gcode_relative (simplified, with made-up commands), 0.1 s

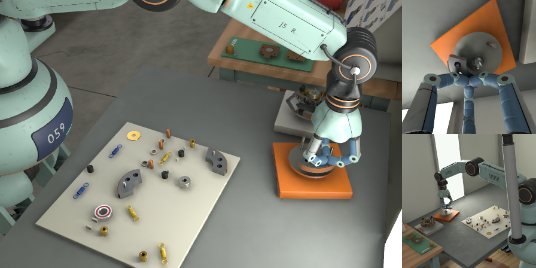R 675 70 69, 0 0 -100, 68 73 0, 1, tips 0 -8 132, 8 4 132, -7 4 132. Base. Camera 639 -614 717, -24 70 -67, 95 32 0

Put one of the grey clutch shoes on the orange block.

G91 G1 X0.2 Y0.0 Z-3.4 A0.0 B0.0 C0.0 S0.1
M100 (index) 0.0 -0.9 1.0
